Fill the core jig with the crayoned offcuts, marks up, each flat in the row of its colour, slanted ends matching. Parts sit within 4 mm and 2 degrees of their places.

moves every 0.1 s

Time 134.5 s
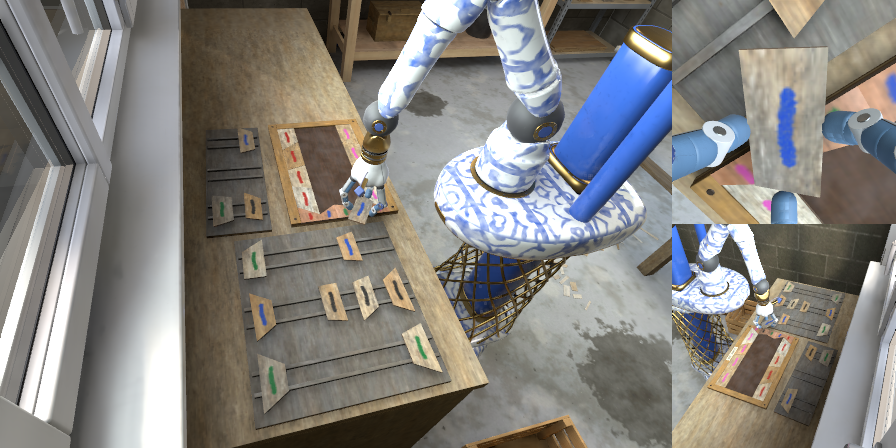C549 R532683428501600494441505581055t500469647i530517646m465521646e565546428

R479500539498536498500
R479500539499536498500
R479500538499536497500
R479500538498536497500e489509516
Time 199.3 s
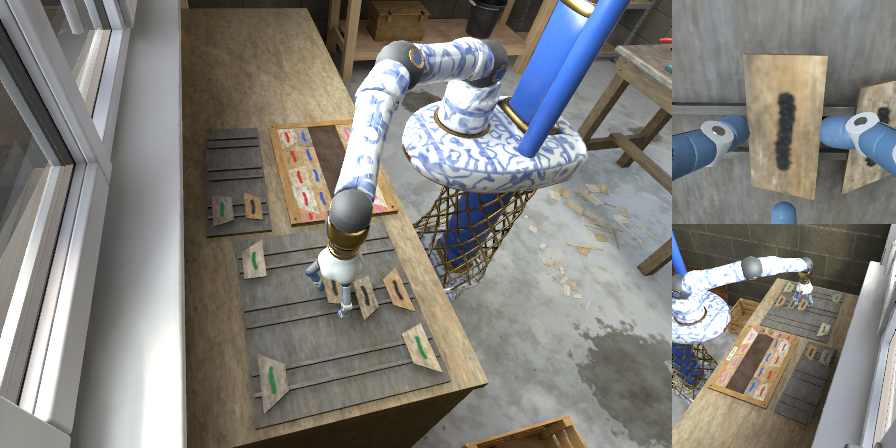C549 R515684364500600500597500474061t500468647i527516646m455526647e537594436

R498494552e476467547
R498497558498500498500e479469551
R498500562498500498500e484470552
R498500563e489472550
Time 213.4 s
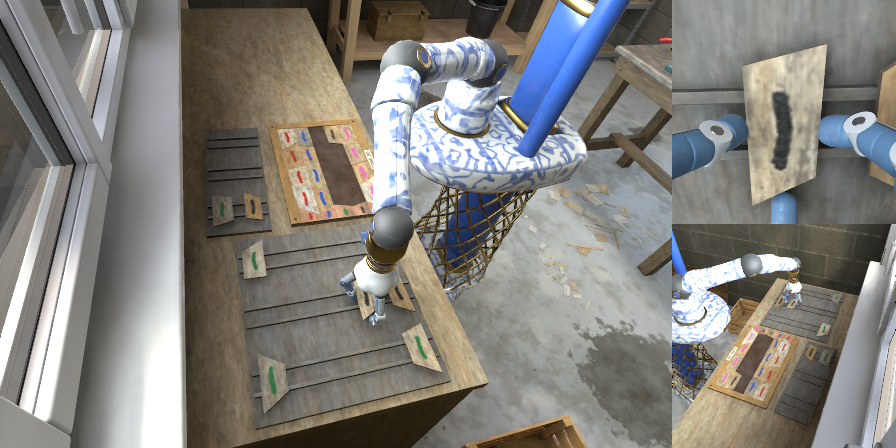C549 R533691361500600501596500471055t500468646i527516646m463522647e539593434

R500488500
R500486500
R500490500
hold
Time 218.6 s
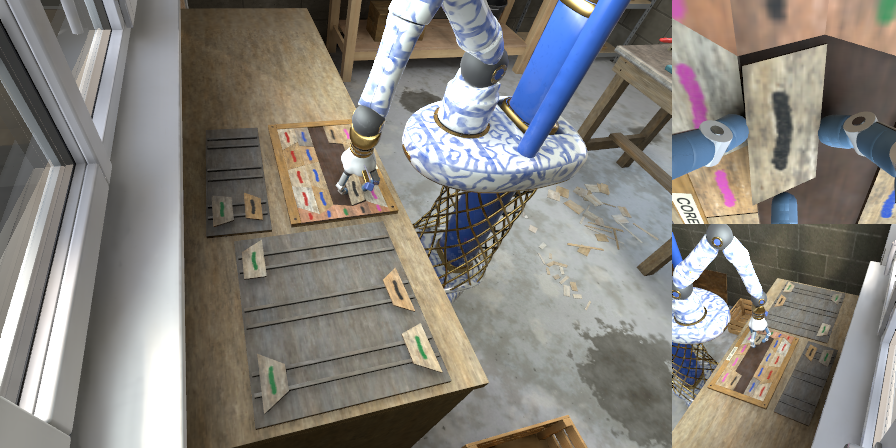C549 R527690453500598521403495526055t500468646i527516646m463522647e551553457

Rt500491500i509505499
Rt500490500i509505499
Rt500499500i502501500
Rt500504500i497499501
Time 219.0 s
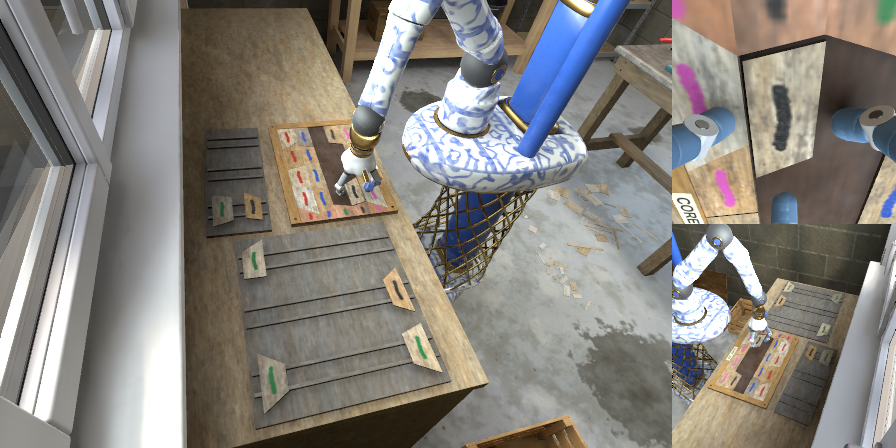C549 R527690453500598521403495526067t500459646i535520645m463522647e551553457

Rt500505500i496498501
Rt500503500
Rt500502500
hold
hold
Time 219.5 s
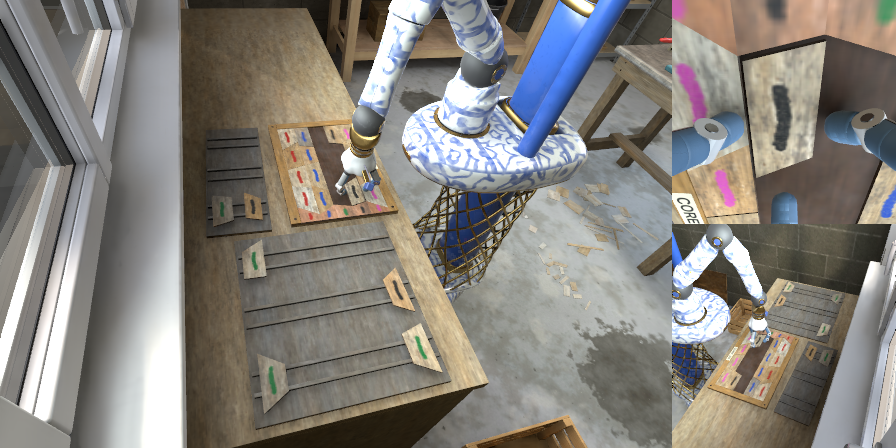C549 R527690453500598521403495526061t500464646i531518646m463522647e551553457

R499501501494501497500
R499503503487501493500
R499504505484501492500
R501503504485501493500
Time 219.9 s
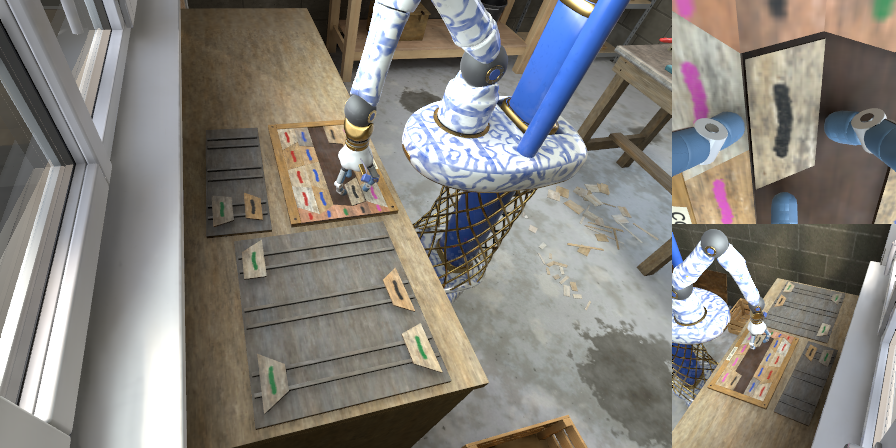C549 R527692453508600504404507527061t500464646i531518646m463522647e545553469

R503502501490501495500
R505501500
R505501499
R505501499m499498500
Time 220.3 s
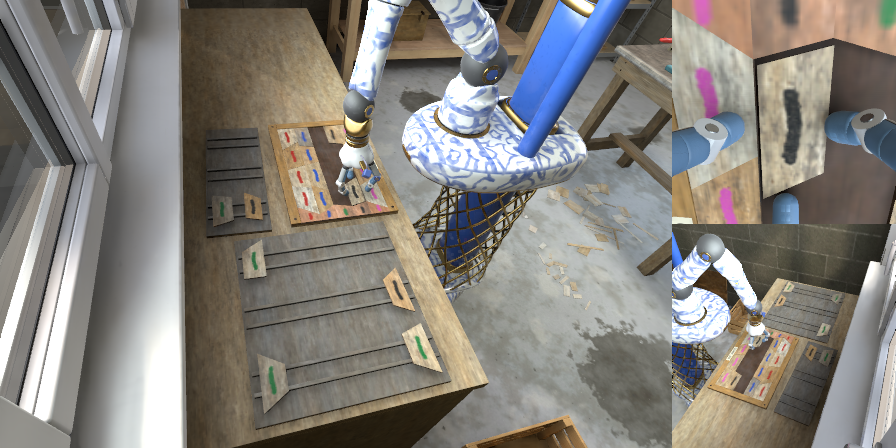C549 R529692453511599498404511527061t500464646i531518646m463523646e542553477

R503501497m499497501
R502501495m499496501
Rm500496501
Rm503496501
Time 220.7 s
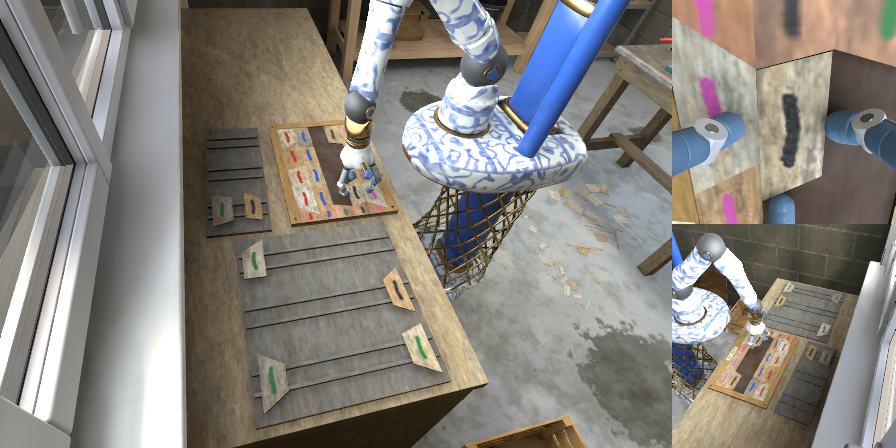C549 R530692452511599498404511527062t500464646i531518646m460521647e542553476

R501502503m505497500
R501502505m507498499
Rm507499499
Rm504501499
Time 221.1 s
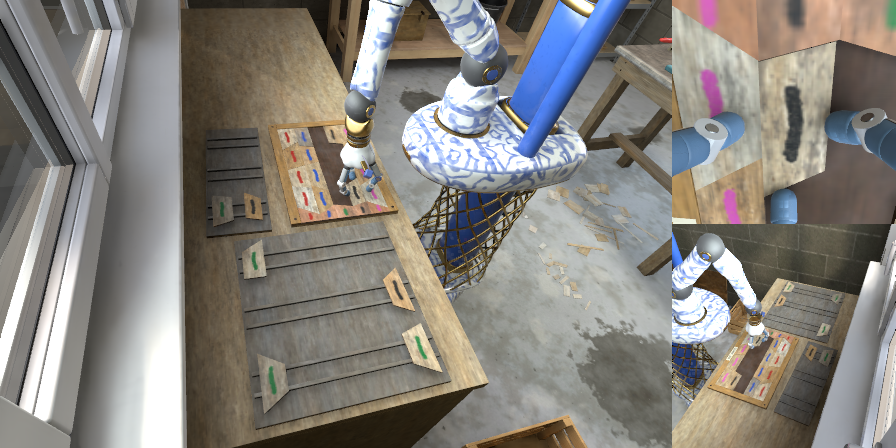C549 R530692453511599498404511527058t500464646i532518646m466520646e542553476

R499500500i499499500m500503500
R497500499i498499501m496504500
R497500499m494503501
Rm495500500
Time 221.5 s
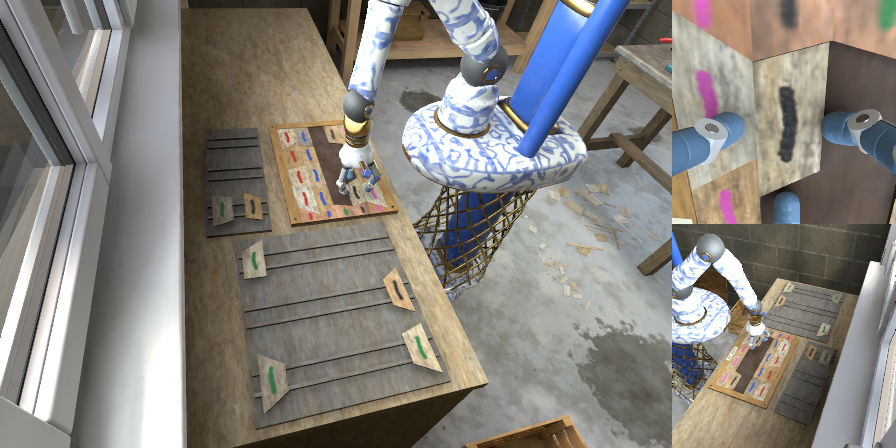C549 R529692452511599497404511527059t500464646i530517647m464523646e542554477

Ri501502500m494499501
Ri503503500m494498501
Ri504504499m497498501
Ri502501499m499499500
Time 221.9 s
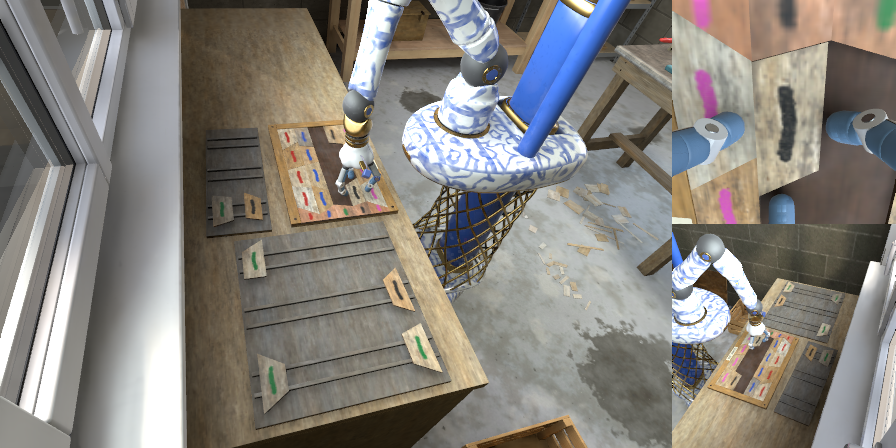C549 R529692452511599498404511527063t500464646i532520646m460521647e542554477

R500500500i500499500m502499500
R500496500i499498500m504500500
R499491500m506501500
R494485499m503501500
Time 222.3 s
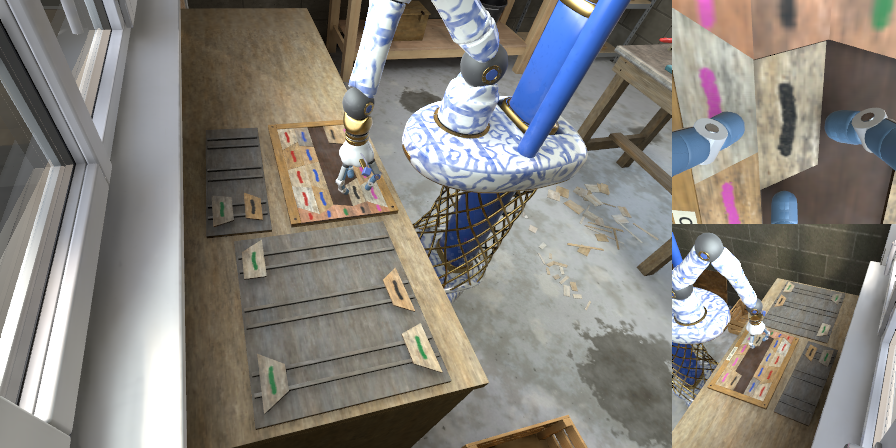C549 R529689452511599498404511527060t500464646i532518646m464522647e543552478

R487483496500500501500i499500500m499500500
R476484492
R466486488500501502500e496503504
R455492485501501502500e488511501
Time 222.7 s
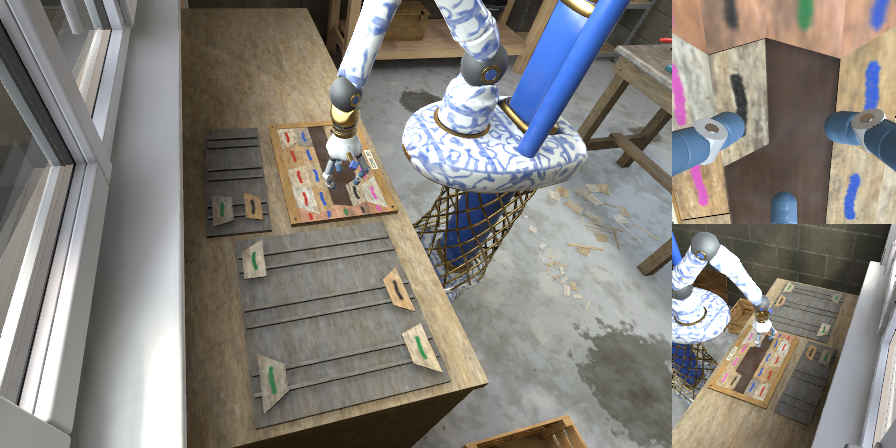C549 R517683449509600498404509528060t500464646i531518646m463521647e544551480

R448497482501502502500
R446500482500502502500
R446499482500502503500
R447499482500501503500
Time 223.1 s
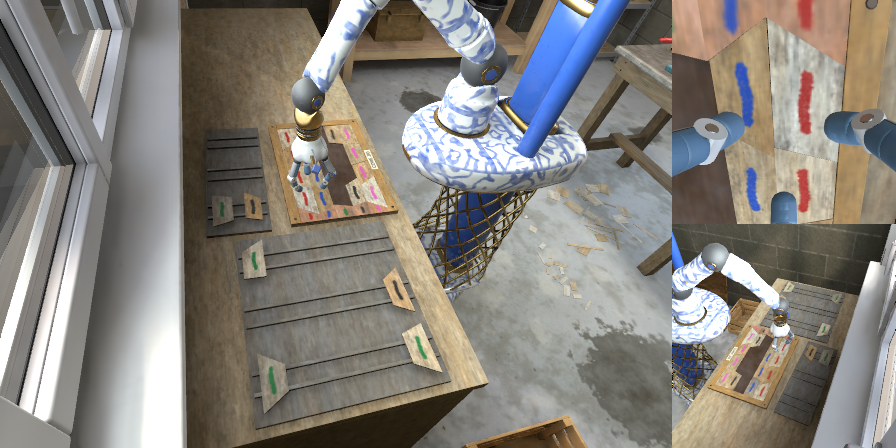C549 R494683443507600499405507530060t500464646i531518646m463521647e536560478

R446500481501501503500
R446503481501502503500
R446505481500502504500
R452508484500501504500
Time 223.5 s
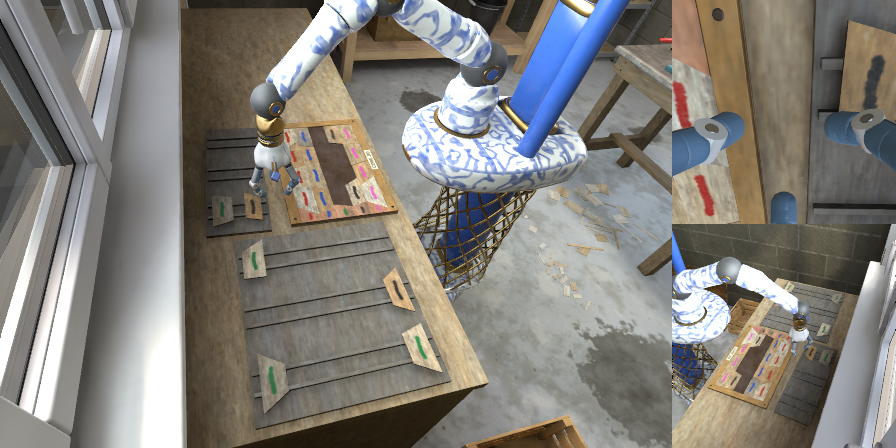C549 R472684436504600499405504532060t500464646i531518646m463521647e528573473

R459509486500501503500
R470508490
R481506493500501502500
R490503497
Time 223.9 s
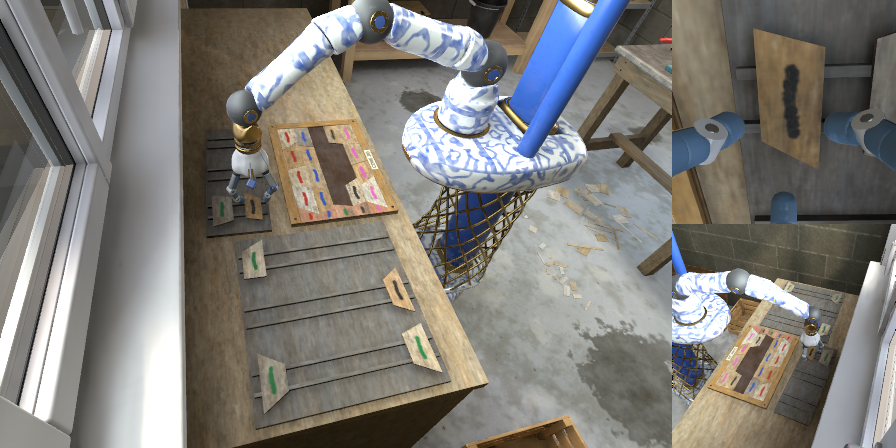C549 R461687433502600500406502534060t500464646i531518646m463521647e523586468

hold
hold
hold
R501502498
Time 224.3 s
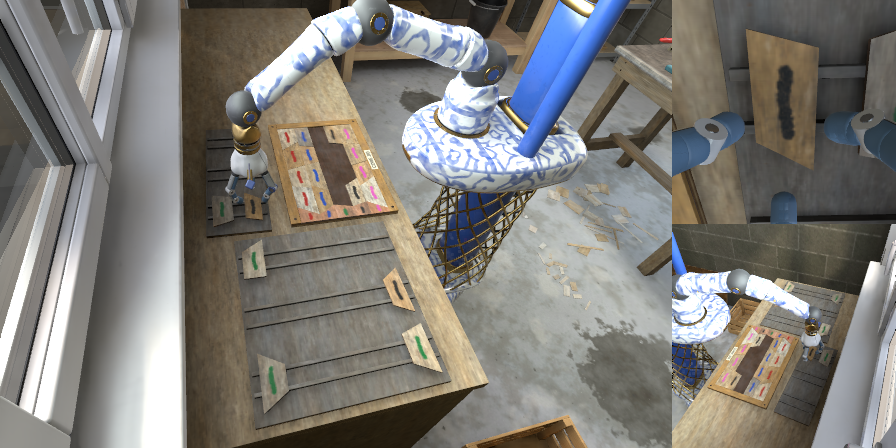C549 R460687433501600500406501534060t500464646i531518646m463521647e523587468

R501505496500499501500
R501506495
R501507496
R501507498
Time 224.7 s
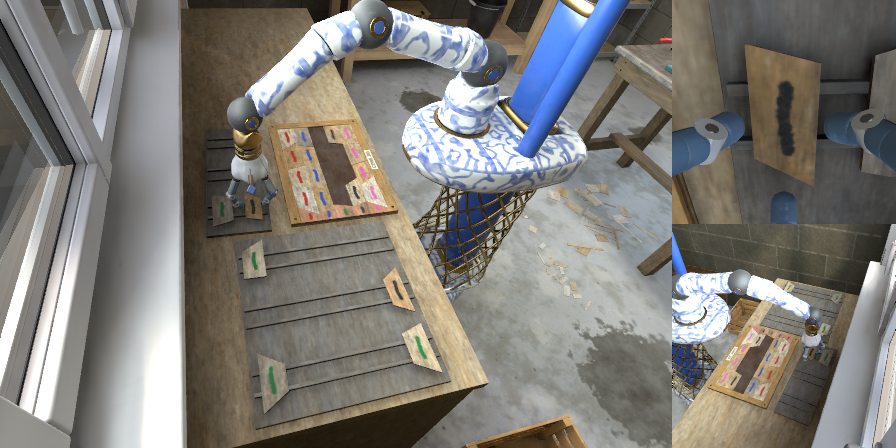C549 R461690431501600500406501533060t500464646i531518646m463521647e523588466

R500508499
R500506500
R500505500
hold
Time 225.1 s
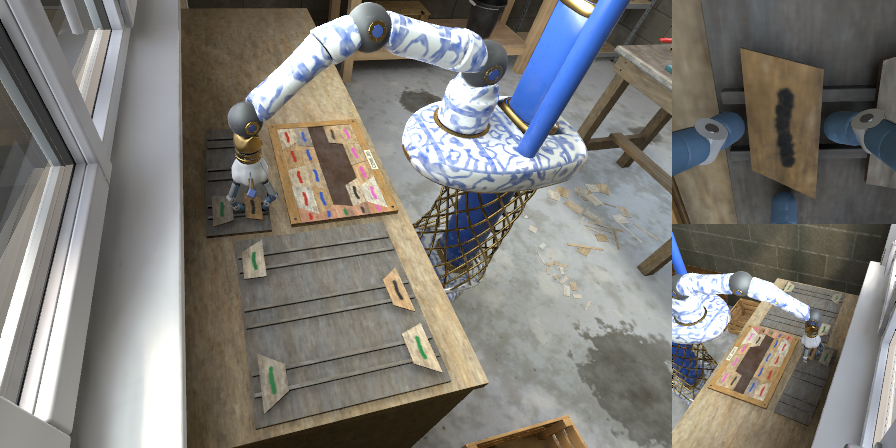C549 R461692431501600500406501533060t500464646i531518646m463521647e522590466

hold
hold
Rt500504500i497498500
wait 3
Ri498499501
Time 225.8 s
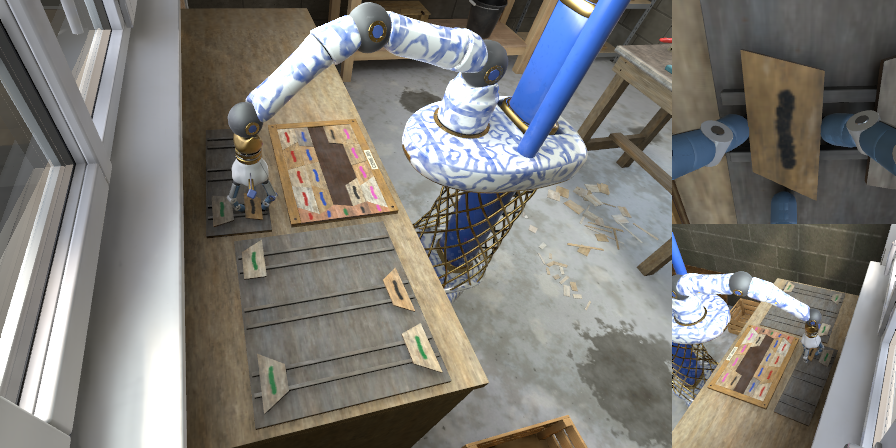C549 R461692431501600500406501533056t500468646i529517647m463521647e522590466

Ri498498501
Ri497498501
Rt500501501i497497500
Ri497497499
Ri498498497
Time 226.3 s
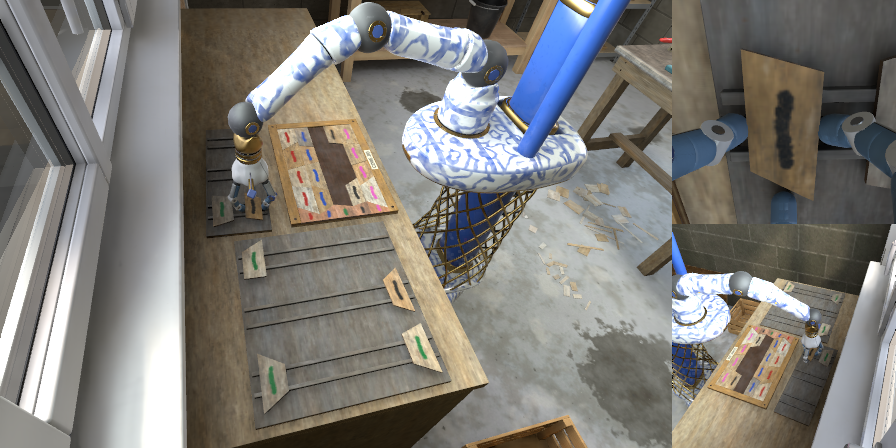C549 R461692431501600500406501533055t500467647i527516648m463521647e522590466

Rt500502499i500499497
Rt500503498i501499497
Rt500503497i502499499
R500496500
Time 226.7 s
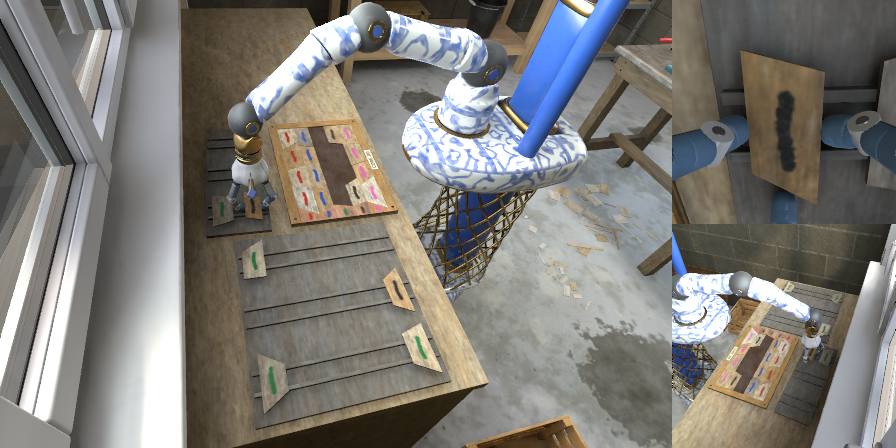C549 R461692431501600500406501533055t500469646i529516645m463521647e522590466

R500492500
R500488500
R500486500
R500490500
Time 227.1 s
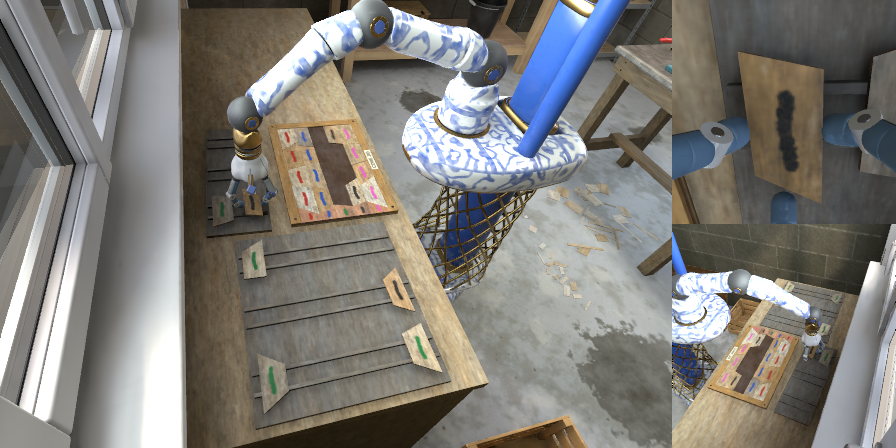C549 R461688431501600500406501533056t500469645i530516645m463521647e523587466

R500496501
hold
R500499500
hold
